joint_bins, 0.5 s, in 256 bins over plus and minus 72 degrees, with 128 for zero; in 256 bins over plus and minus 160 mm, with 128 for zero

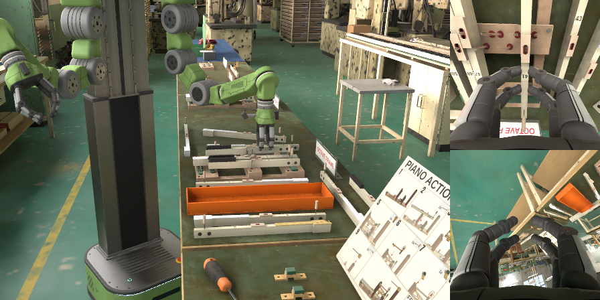R joints 52 -1 74 61 146 164 -12, 469 -464 310, 53 24 -82, -8 97 24, 22, tips 18 -19 146, 18 19 146, -18 19 146, -18 -19 146. L joints 14 -1 38 76 120 148 75, 496 302 69, 1 1 -100, -86 51 -1, 6, tips 18 10 146, 18 -11 146, -18 -11 146, -18 11 145. Torso joints 727. Base. Camera 1706 -781 634, -76 56 -34, 59 80 0

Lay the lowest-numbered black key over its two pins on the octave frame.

128 128 128 128 128 128 128 44 128 128 128 128 128 128 128 128 128 128 128 128 129 129 126 127 130 127 128 0 128 128 128 128 128 128 128 128 128 128 128 128 128 128 128 128
